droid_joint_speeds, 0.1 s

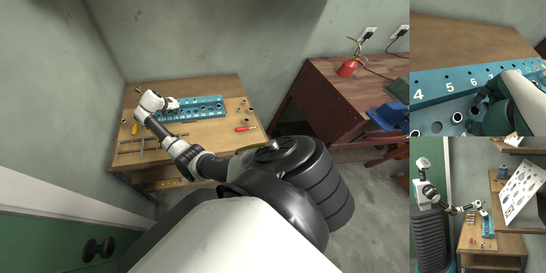R joints 35 -3 62 -38 -80 85, 600 -297 57, 20 4 -98, 19 -98 0, 17, tips 15 24 124, 16 69 126, 6 44 65, -10 41 58, -22 40 52. Torso joints 447. Base. Head -43 55. Camera 45 -52 658, 42 -38 -82, -68 -74 0

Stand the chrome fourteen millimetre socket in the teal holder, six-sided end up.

[0.00, 0.00, 0.00, 0.00, 0.00, 0.00, 0.82, 0.000, 0.000, 0.000, 0.000, 0.000, 0.000, 0.000, 0.000, 0.000, 0.003, -0.012, -0.006, 0.001, -0.013, 0.008, 0.000, 0.000, 0.000, 0.00, 0.00, 0.00]
